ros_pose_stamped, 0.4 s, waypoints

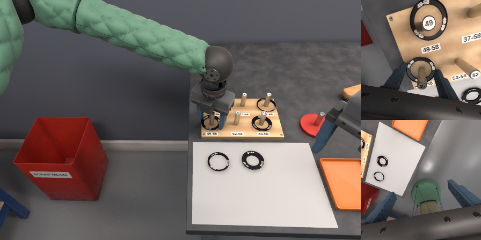R 640 -49 1109, 0 0 -100, 0 -100 0, 110. L 703 315 848, 0 0 -100, 38 -93 0, 59. Camera 341 -50 1441, 37 54 -75, 80 -60 -4
right_pose: {position: {x: 0.6396, y: -0.0487, z: 1.1089}, orientation: {x: 1.000, y: 0.000, z: -0.001, w: 0.001}}
right_gripper: {position: 0.1100}
left_pose: {position: {x: 0.7030, y: 0.3145, z: 0.8484}, orientation: {x: -0.981, y: -0.192, z: 0.000, w: 0.001}}
left_gripper: {position: 0.0590}

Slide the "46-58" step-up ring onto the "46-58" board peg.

right_pose: {position: {x: 0.6396, y: -0.0492, z: 1.1089}, orientation: {x: 1.000, y: 0.000, z: -0.001, w: 0.001}}
left_pose: {position: {x: 0.7031, y: 0.3135, z: 0.8473}, orientation: {x: -0.981, y: -0.192, z: -0.003, w: 0.000}}
left_gripper: {position: 0.0720}
